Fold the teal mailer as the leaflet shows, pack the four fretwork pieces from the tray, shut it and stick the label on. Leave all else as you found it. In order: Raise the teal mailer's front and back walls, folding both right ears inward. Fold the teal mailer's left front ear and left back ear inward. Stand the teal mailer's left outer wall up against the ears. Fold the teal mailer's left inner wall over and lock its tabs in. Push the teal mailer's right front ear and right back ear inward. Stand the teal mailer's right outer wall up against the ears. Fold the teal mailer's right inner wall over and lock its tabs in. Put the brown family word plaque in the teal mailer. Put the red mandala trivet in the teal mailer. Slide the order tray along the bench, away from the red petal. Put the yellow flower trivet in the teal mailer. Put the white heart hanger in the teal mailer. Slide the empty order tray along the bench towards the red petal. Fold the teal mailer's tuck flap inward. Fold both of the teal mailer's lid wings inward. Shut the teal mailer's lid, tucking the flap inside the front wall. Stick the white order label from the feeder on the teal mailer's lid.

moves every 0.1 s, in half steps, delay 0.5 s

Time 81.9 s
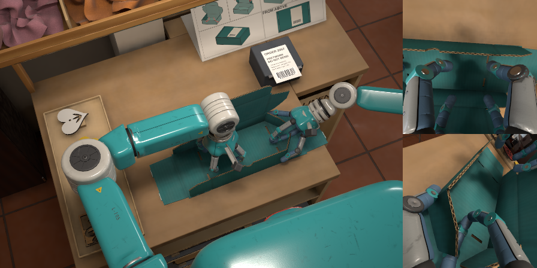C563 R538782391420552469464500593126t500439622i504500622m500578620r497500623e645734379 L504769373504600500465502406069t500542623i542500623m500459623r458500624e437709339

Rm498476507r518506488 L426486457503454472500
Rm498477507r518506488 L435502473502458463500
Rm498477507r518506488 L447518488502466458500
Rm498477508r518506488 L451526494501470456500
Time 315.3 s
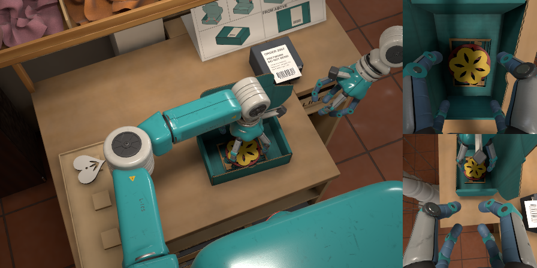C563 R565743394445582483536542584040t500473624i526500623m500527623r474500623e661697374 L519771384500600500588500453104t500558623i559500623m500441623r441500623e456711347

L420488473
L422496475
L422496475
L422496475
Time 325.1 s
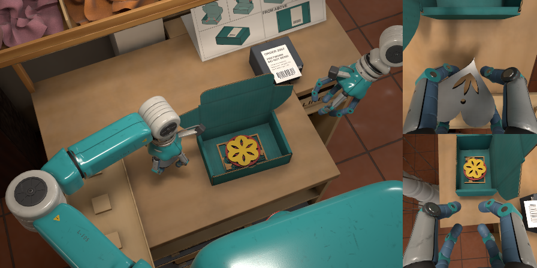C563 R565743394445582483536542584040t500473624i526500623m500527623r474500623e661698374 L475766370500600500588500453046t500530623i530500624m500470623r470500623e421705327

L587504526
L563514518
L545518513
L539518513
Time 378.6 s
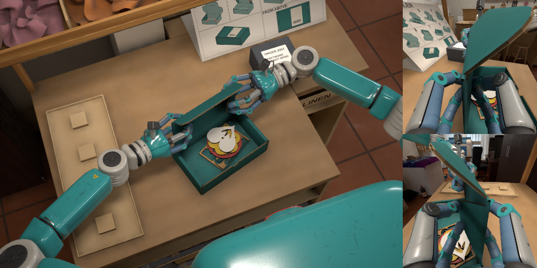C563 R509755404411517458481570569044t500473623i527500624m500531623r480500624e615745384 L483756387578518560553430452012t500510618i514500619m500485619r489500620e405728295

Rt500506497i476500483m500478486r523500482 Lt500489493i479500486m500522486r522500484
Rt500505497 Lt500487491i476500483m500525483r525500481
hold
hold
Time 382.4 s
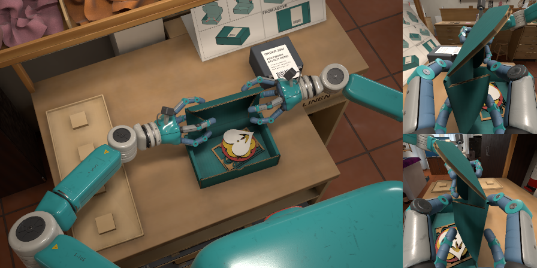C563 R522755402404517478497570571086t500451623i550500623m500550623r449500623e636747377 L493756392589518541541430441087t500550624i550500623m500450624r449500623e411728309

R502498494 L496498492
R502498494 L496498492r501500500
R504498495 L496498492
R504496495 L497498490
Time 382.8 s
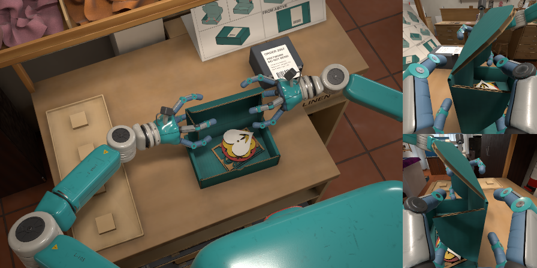C563 R522755402404517478497570571092t500447623i553500623m500553623r446500623e636747377 L492756392589518541541430441092t500553623i552500623m500447623r446500623e411728308

R504496495 L496496492
R504498495 L496496492
R504498495 L496498492
R502496494e506494500 L496498492
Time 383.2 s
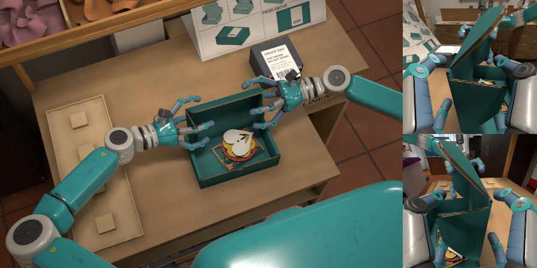C563 R523755401404517478497570571092t500447623i553500623m500553623r447500623e637747376 L491756391589518541541430441092t500553623i553500623m500447623r447500623e410728307

R502496494e506494500 L496498492
R504498495e504498499 L494498492
R508498496 L493498491
R513496498 L489496490
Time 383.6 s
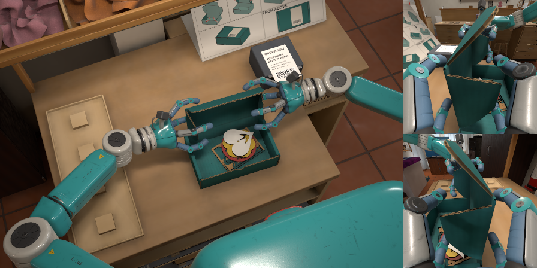C563 R523755400404517478497570572092t500447623i553500623m500553623r447500623e638747376 L490756389589518541541430441092t500553623i553500623m500447623r447500623e409727305

R523496502 L481496489
R531498502 L474496485
R540498506 L464498481
R548496508 L455498478
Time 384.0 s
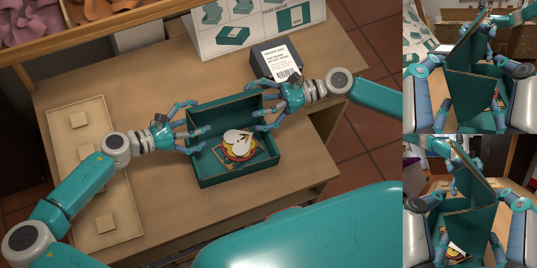C563 R524755400404517479497570572092t500447623i553500623m500553623r447500623e639747376 L489756388589518541541430441092t500553623i553500623m500447623r447500623e408727304

R555498513 L448496478e485488469
R554498515 L448498478e486488472
R535498510 L469498487
hold
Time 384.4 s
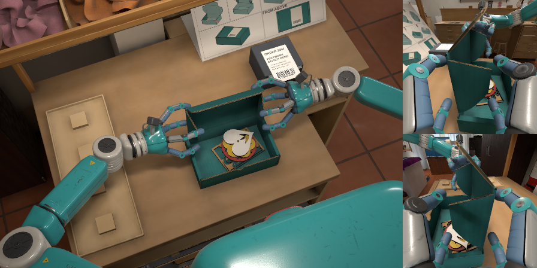C563 R531755401404517478497570572092t500447623i553500623m500553623r447500623e644746374 L483756385589518541541430441092t500553623i553500623m500447623r447500623e406727299

hold
L501498498
R500492500498500499500t500504500i495500500m500496500r504500500 L501494498498500499500t500496500i495500500m500504500r504500500
R502474507489498496500t500512500i487500500m500488500r512500500 L496474505487502495500t500488500i487500500m500512500r512500500
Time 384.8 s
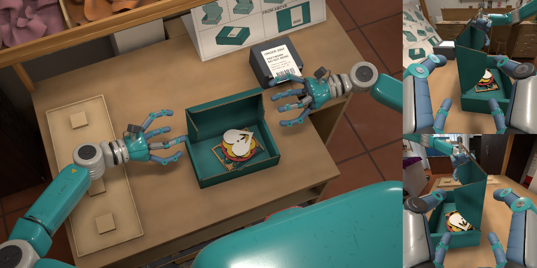C563 R541755403404518479497570572092t500447623i553500623m500553623r447500623e650746370 L473756381589518541541430441092t500553623i553500623m500447623r447500623e403725293

R501454515477496492500r512500500 L492454512477504492500i487500500m500512500r512500500
R500446519472496490500t500508500i489500500m500488500r512500500 L488444515472506490500t500492500i489500500m500512500r512500500
R498446518472496490500t500504500i495500500m500495500r505500500 L490446516472506490500i495500500m500505500r505500500
R492456518470496490500t500504500i496500500m500495500r504500500 L497456520469506491500t500496500i497500500m500504500r504500500
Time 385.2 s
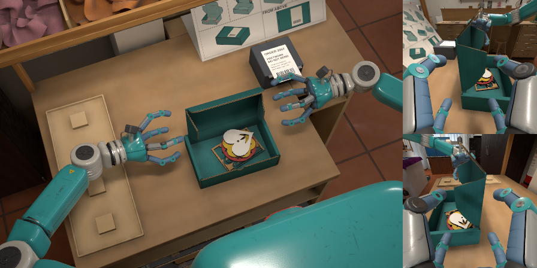C563 R541754404404517478497570571091t500448623i552500623m500552623r448500623e649745371 L473756381589518541541430442091t500552623i552500623m500448623r448500623e403724293

R483466518468496489500t500503499i496500499m500496499r504500499 L506466525467506491500t500498500i497500500m500504500r504500500
R477472517468496489500t500509498i487500497m500486497r514500497 L511472529468506489500t500491498i487500497m500514497r514500497e519476549
R478472516466496488500t500503499i496500499m500496499r504500499 L512472527466506488500t500497499i496500499m500504499r504500499e520478545
R478472516466496488500t500500501i503500501m500503501r497500501 L510470527465506490500t500500501i503500500m500497500r497500500
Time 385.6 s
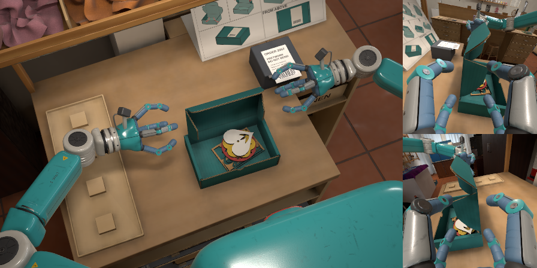C563 R541744407406519472500583556067t500459623i539500623m500539623r461500623e647738377 L471746384592519534534417455067t500541623i539500623m500461623r461500623e403717298

R478474516468496489500t500497501e457494521 L510474525467506491500m500494501
R476472515468496489500r496500501e451502519 L510472527468504489500i504500501r496500501
R475474512470496490500e450502516 L514474526470504490500
R460482499481496493500 L532482524481504493500
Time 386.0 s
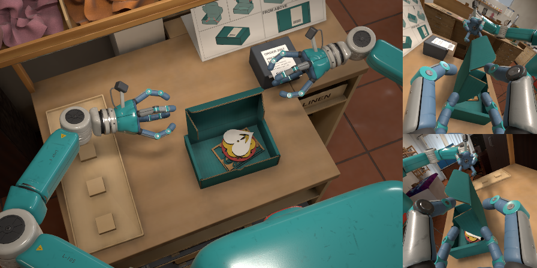C563 R536738411409519464506594534051t500466622i531500621m500530622r469500622e640732383 L472739390595519525525406476051t500534622i531500621m500469622r470500622e407711308

R446492485 L554492521
R440496479 L564496518
R442496478 L560494517
R465496486 L537496509
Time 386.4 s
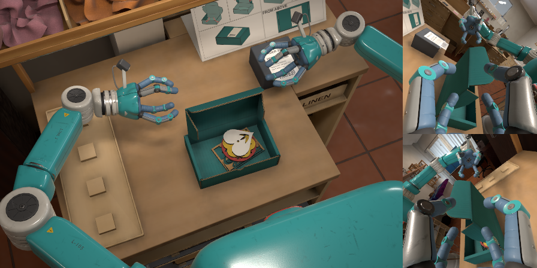C563 R531733415412517456514599510060t500463623i536500623m500536623r464500623e630731387 L475734396597517516517401500060t500537624i537500623m500464623r463500623e413709317

R489496494
hold
hold
R504504489498500499500 L503502491497502501500
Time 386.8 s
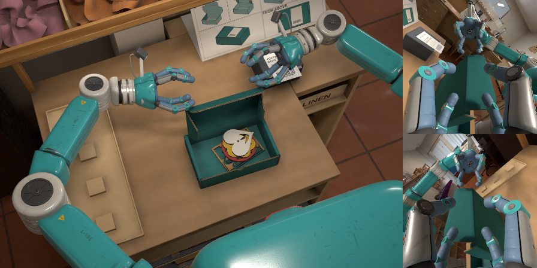C563 R519732411412516455514599507060t500463623i537500623m500537623r464500623e621732389 L487733401598516515516401502060t500537624i537500623m500464623r463500623e418710324

R507508481497500497500 L506508483495504502500
R508510477498498495500 L507510479495504502500
R507508475 L507510479497504503500
R505504479512498502500 L507504481511502506500
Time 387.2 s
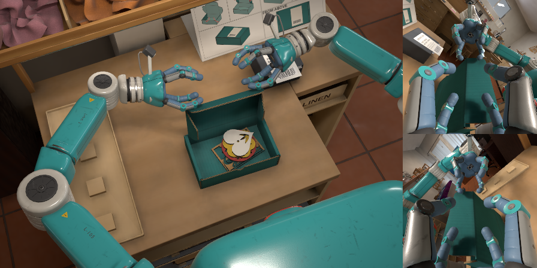C563 R517732411412516455514599508060t500463623i537500623m500537623r464500623e620732389 L489733401598516515516401502060t500537624i537500623m500464623r463500623e419710324

R506500483525500507500 L506498483525500509500e485492482
R506496483531500509500 L504496482531500509500e484492484
R506496483530500510500e520500496 L503496484533502509500
R505500485530500510500r499500500e519502494 L505498485532500511500
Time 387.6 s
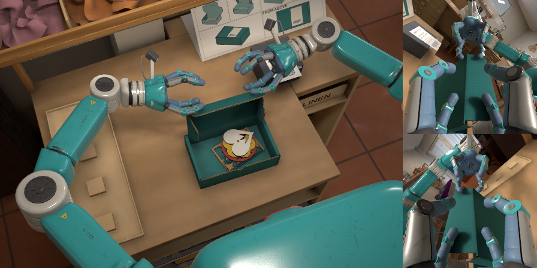C563 R518735406413518454517598507060t500463623i537500623m500537623r464500623e623733388 L490736397598519511519402504060t500537624i537500623m500464623r463500623e418710323

R505502485533500509500 L505498485530500510500
R504504482531500509500 L504504482531500509500
R504502482530500510500 L506504483529500508500
R505506480525498507500 L507506481522500510500
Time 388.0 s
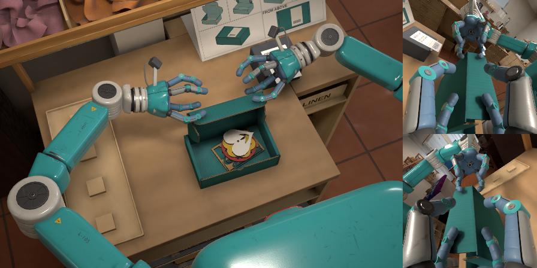C563 R519735403412521458511596526060t500463623i537500623m500537623r464500623e627734387 L491736394596522515524404485060t500537624i537500623m500464623r463500623e414709319

R507510479518498502500 L507510479516502510500
R505514479516498501500 L508512477514502509500
R506514477517498500500 L508514477516502510500r499500500
R507512475520498496500 L509514475516502514500
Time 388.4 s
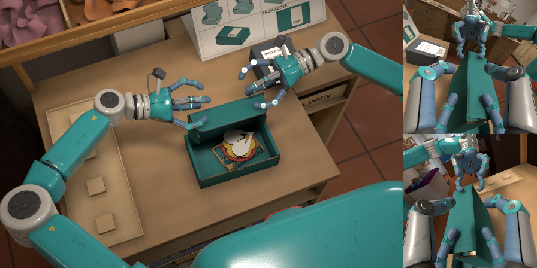C563 R520736400410524464504588548060t500463623i537500623m500537623r463500623e631735385 L492737391595525521531412463060t500537624i537500623m500464623r464500623e411710315

R505512472523500495500 L511514474515500518500r498500500
R506510470525500494500 L512512472517500519500r496500500
R506510470525498494500 L512512472518502521500r494500501
R504514470528498493500 L512518472519502524500
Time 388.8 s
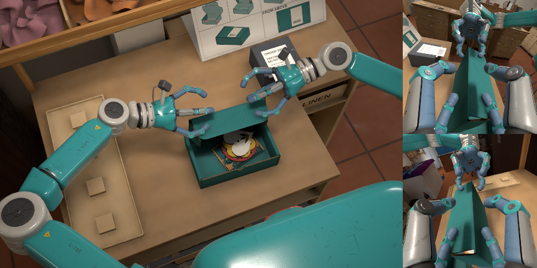C563 R521739395410529466503580560060t500463623i537500623m500537623r464500623e634736384 L493740387593529523537420453060t500537624i537500623m500464623r465500623e409710312

R505516468530500492500 L512520472521500524500r493500501
R507516468532502492500 L512520470523498525500r493500501
R507518468532502494500 L512520470523498525500r492500501
R506524470533502497500 L514524473526496524500r493500501
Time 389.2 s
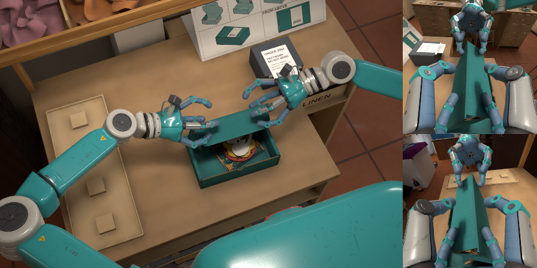C563 R523742389412538472505568574060t500463623i537500623m500537623r464500623e638733384 L496743381588538527547432443060t500537624i537500623m500464623r467500622e408705309

R506528470535502497500e510496497 L513528475527496520500r495500501
R506530470534504499500e507512492 L513530475528498518500
R505528474532504500500 L510528476527498520500r498500501
R503516486519502500500r501500500 L505514485517498512500r500500501
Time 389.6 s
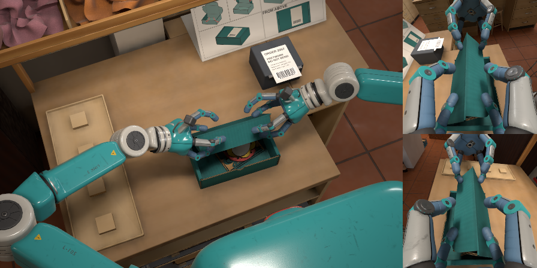C563 R524746383414548483509548587060t500463623i537500623m500537623r463500623e642727384 L498748375580549535558452434060t500537624i537500623m500464623r463500623e407696308

L499504496505498504500r501500501
R498498499503500499500m500499499 Lr503500500
Rm500498499
L503498499r503500499
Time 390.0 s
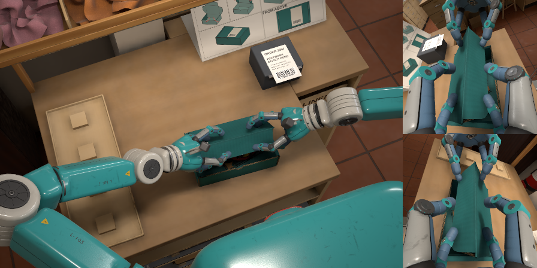C563 R525753377414551497512524596060t500463623i537500623m500537623r463500623e643730382 L501754370572551547564476427060t500537624i537500623m500463623r459500623e415681315

Lr504500499
Rm500498500
hold
R499498502 L501500498m500501501r502500500
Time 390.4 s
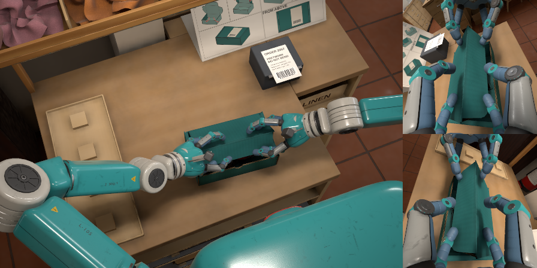C563 R525754377414552499512521597061t500463623i537500623m500538623r463500623e643731382 L501755369571551548565479427061t500537624i537500623m500463623r460500624e416679316

Lr502500500
R500498500m500497500 Lr501500500
hold
Lm500501500
R501502498504502501500 L500502500504500501500
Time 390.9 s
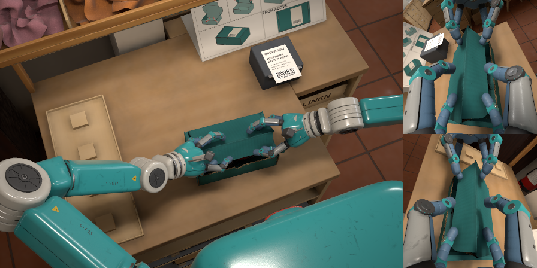C563 R525754377414552499512521597061t500463623i537500623m500537623r463500623e643731382 L501755369571551549565479427061t500537624i537500623m500463623r463500623e416679316

R501510496509502503500 L501510498509502503500m500502499r500500499e502512507
R502516494515502505500 L501516498515504505500r499500499
R502518494517504506500 L499518497515504505500r499500500
R503520492518504504500m500499500 L499520497517504506500
R503524491520502505500r501500500 L501524492521502505500
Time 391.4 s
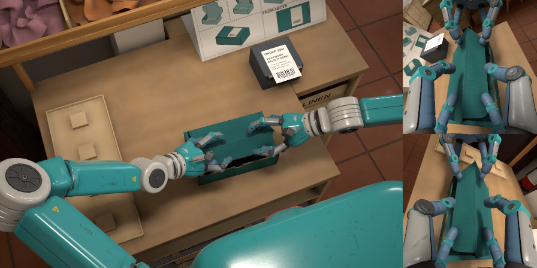C563 R525754377414551500513520597060t500463623i537500623m500536623r463500623e643731382 L501755369571551549566480427061t500537624i537500623m500463624r464500623e417679316

R502526488523500506500 L501528490523500506500
R502528488525500507500 L504528489525500507500
R504526489 L503526491r499500501
R505520493492500497500r499500500 L500522494492500499500
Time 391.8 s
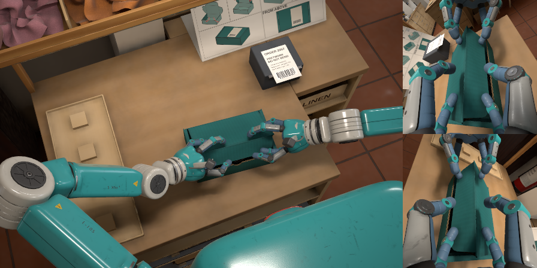C563 R525759376412547509515507599059t500463623i537500623m500536623r463500623e644739378 L501760369570547554564493423060t500537624i537500623m500463623r463500623e417682318

R503518497479502493500m500493499 L498518495478498497500m500507500r496500502
R505518498474502491500m500491499r498500500e497482514 L498518495472498495500m500509500
R506520494468502489500m500490499r499500500e498476518 L499522491467498491500m500511499
R508526490460502486500m500488499 L500528487460498488500m500512499r497500501
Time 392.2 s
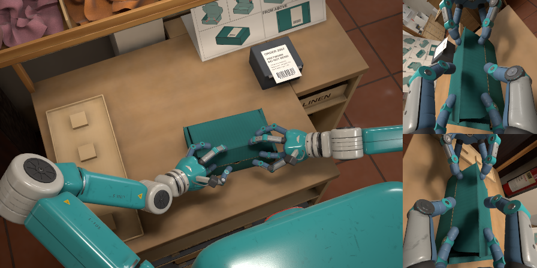C563 R526762374410541516514493599064t500463623i537500623m500541624r465500623e645747371 L502763367569540561564507423065t500537624i537500623m500458623r466500622e419687322

R508532488464502488500m500486498 L500532483461500491500r499500500
R510536491472502488500m500483498 L501536479m500513500r501500500
Rm500481498 Lm500513500r501500499
Rm500480498 Lm500514500
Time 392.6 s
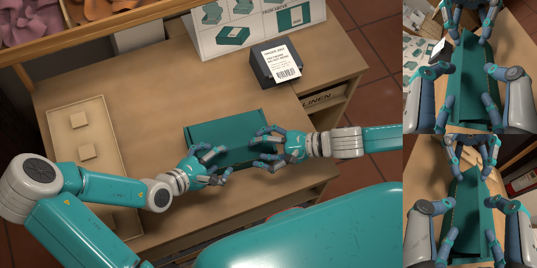C563 R525761373411544511513503599067t500463623i537500623m500544623r464500623e645743375 L502762367570544556564498423066t500537624i537500623m500458623r463500624e418685321

Rm500479497 Lm500515499
R508538488m500477497 Lm500515500
Rm500476497 Lm500516499
Rm500475496 Lm500517499
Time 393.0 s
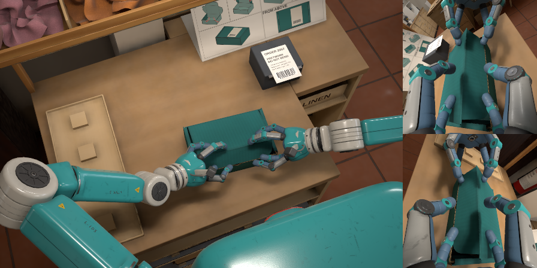C563 R525760373412546507513510599068t500463623i537500623m500545623r464500623e645740377 L501762367571547553563491423065t500537624i537500623m500459623r463500624e417685319

R508536488480504491500m500474496 L503536480m500517499
R506532494m500473495 L501532485476500496500m500518499
R504528499482504492500m500473495 L501528492480502497500
R503522503484504492500m500473494 L499522496482502498500
